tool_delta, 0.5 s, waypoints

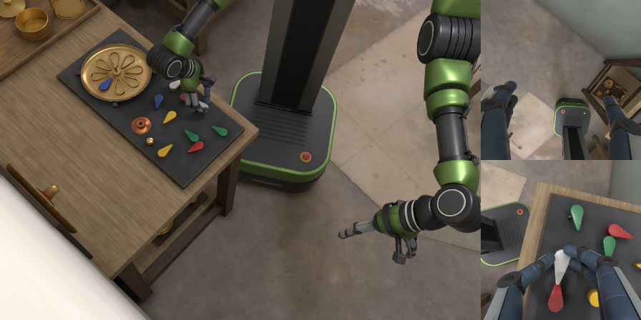R -28 1206 725, 31 91 -27, -43 -12 -89, 16, tips 0 -17 145, 12 12 145, -12 19 147. L 368 972 252, -2 100 -8, -98 0 21, 126, tips 0 75 145, 12 -74 147, -12 -74 147. Base. Camera 1264, 6 91 41, 100 -7 0

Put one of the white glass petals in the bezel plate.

R374482424524512441485t500504499i500500500m500491497 L500500500500500500500 B500500500
